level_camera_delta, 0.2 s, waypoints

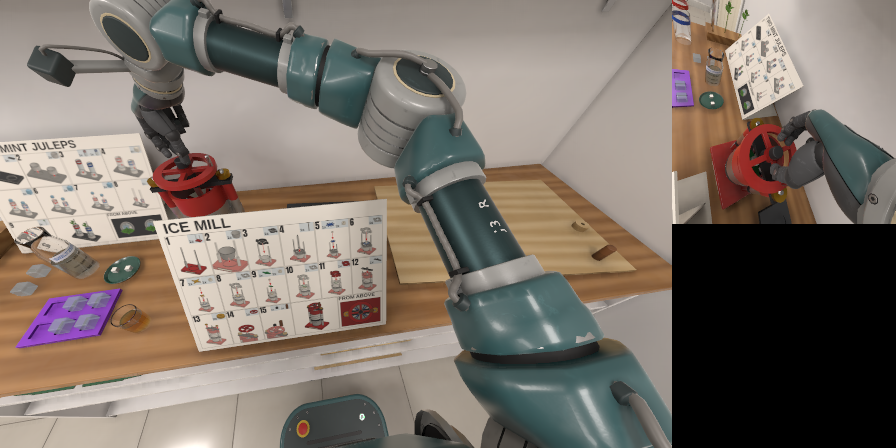R -313 240 394, 1 100 -3, -80 2 60, 37, tips 15 21 124, 23 73 125, 7 73 125, -10 41 64, -21 39 58. Base. Head -9 49. Camera 556, 0 75 66, 100 0 0

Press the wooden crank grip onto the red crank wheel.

R534482506501510500499t500499500i500500500m500500500r500500501l500500501 B500500500
